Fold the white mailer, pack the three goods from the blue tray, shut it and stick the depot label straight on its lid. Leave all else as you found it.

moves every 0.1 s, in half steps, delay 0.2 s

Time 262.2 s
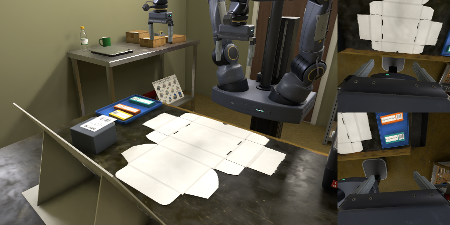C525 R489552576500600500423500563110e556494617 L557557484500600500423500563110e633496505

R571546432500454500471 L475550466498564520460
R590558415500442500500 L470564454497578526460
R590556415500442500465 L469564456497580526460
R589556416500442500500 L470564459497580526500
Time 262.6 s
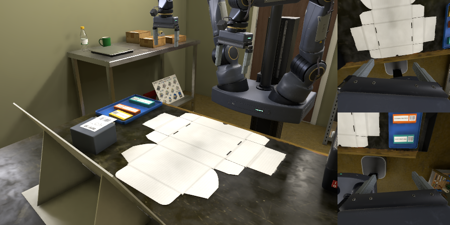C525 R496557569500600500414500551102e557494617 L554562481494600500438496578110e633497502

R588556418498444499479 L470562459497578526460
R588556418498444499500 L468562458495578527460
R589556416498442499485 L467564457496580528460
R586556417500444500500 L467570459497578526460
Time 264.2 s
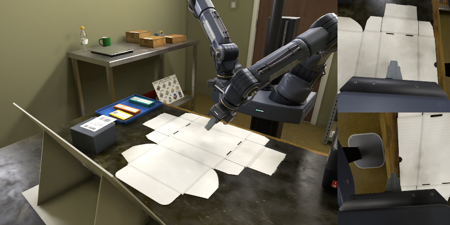C525 R556611508500600500437500422000e534505566 L534613463459585533563500578000e625528465

L503498504502500501500
hold
L502500501
hold
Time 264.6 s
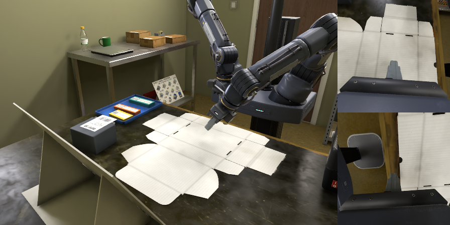C525 R556614508500600500437500422000e533506564 L534613463459585534563500578000e625528465

hold
L501498503
hold
L501496503
hold
L501498503
hold
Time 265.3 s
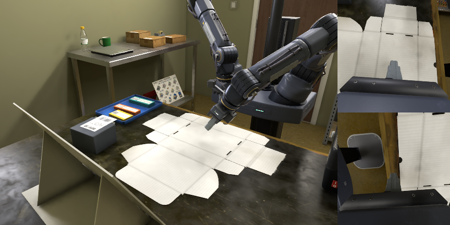C525 R556614508500600500437500422000e533506564 L534613463459585534563500578000e626528465

L498516504
L494544506
L493558505
L496550503
L500532500
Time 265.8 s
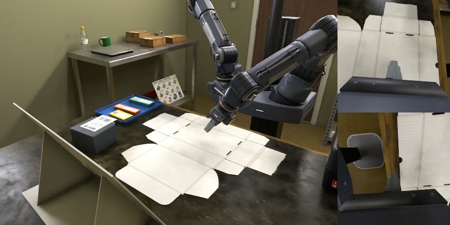C525 R556614508500600500437500422000e533506564 L534617464459585534563500578000e624530464

L504520502
L498510499
L495506493
L489506487
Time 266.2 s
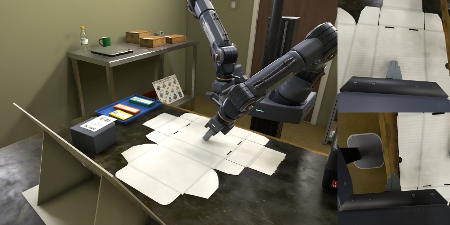C525 R556614508500600500437500422000e533506564 L533625464459584534563500578000e622535462

L487506482
L490506485
hold
hold
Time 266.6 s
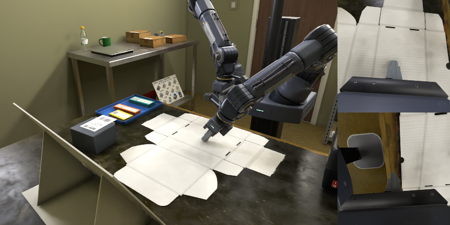C525 R556614508500600500437500422000e533506564 L531625462459584534563499577000e621536462

L500506500
hold
R496512495
R487538486 L501508503
R486554483 L503510504
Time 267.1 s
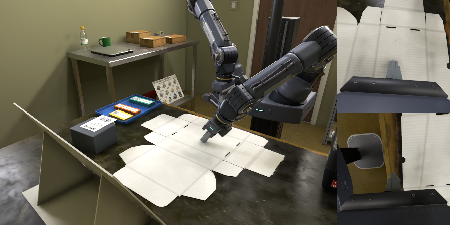C525 R556614508500600500437500422000e533506564 L531625461459584534563499577000e620537462

R490550490
R496538495500502500500 L503512504
R498526499 L503514504
R496514495
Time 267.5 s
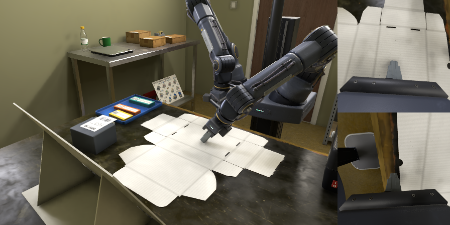C525 R553622505500600500437500422000e531511557 L531625461458584534563500578000e620537462

R491504491
R487502486 L503514506
R491498488 L505514507
R494488494
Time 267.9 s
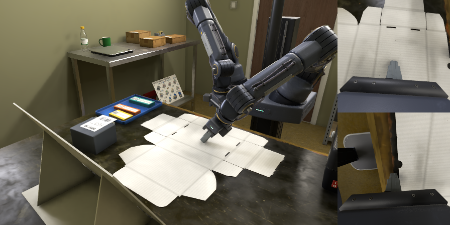C525 R553626504500600500437500423000e531513555 L531625461458584534563501578000e620537462

R496476495
R493464492
R491458488
R497470494
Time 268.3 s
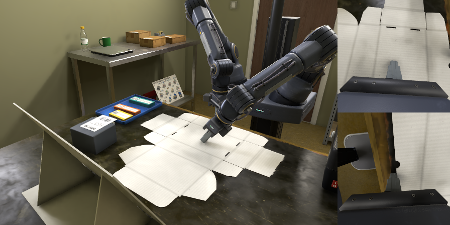C525 R552625503501600501437501423000e530513556 L531625461457584533563501578000e621537462

R508498507
R515524515
R512540516
R501532503
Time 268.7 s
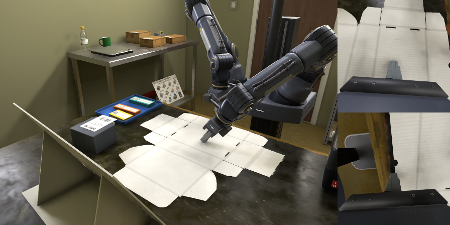C525 R551620502500600501436501423000e531511558 L530625461457584533563501578000e621537462

R490516490e487518486
R486494483
R489480487
R486462483497500501500
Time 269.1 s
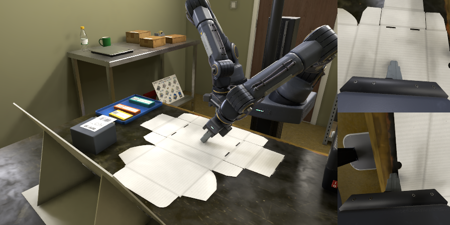C525 R552626503500600500437500423000e530513555 L530625461457584533563501578000e621537462

R483450477495500497500
R474446468489500492500
R468446458485500485500
R461456447482500483500
